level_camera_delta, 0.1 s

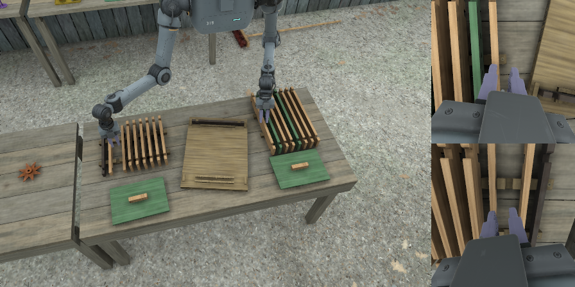R -517 1277 892, 5 99 -14, -91 -1 -41, 21. L 267 1285 1053, 0 86 -50, -100 0 -1, 22. Base. Camera 1390, 0 82 57, 100 0 0

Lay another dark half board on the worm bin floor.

R449509504499514499500 L500500500 B500500500
